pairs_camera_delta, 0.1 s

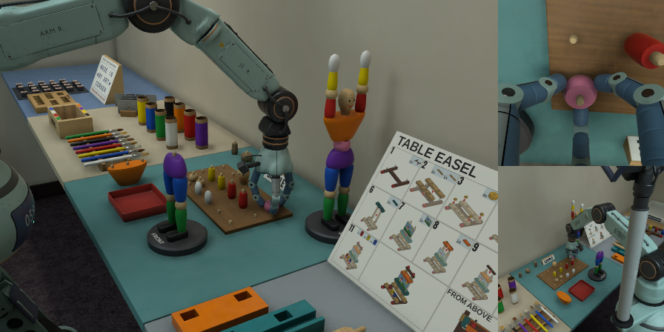R 56 91 1213, -3 92 39, -8 -39 92, 34, tips 0 -26 146, 21 12 147, -21 12 147. Base. Camera 593, 2 -92 -40

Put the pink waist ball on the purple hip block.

position x=+0 y=+0 z=+0 grip=-16 thumb thumb_x=+0 thumb_y=+4 thumb_z=-1 index index_x=-4 index_y=-2 index_z=-2 middle middle_x=+4 middle_y=-2 middle_z=-2 | base forward=+0 left=+0 turn_left=+0.0
